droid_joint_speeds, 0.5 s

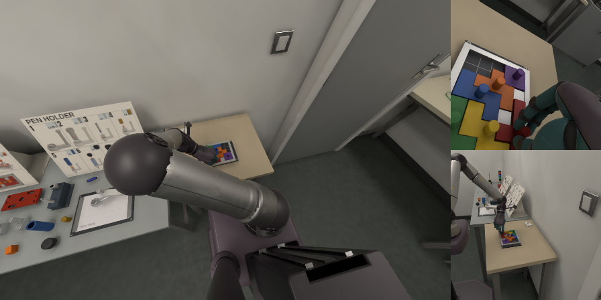R joints -72 48 -43 107 6 65 134, 370 141 37, 0 -3 -100, -28 -96 2, 5, tips 15 37 124, 23 57 125, 6 57 125, -10 43 56, -22 42 51. Torso joints 643. Camera 8 141 713, 51 -12 -85, -22 -98 0

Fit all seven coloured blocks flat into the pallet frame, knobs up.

[0.00, 0.00, 0.00, 0.00, 0.00, 0.00, 0.00, 0.87, -0.002, -0.033, 0.008, 0.001, 0.021, 0.005, 0.000, 0.021, 0.005, 0.000, 0.000, 0.000, 0.000, 0.000, 0.000, 0.000]
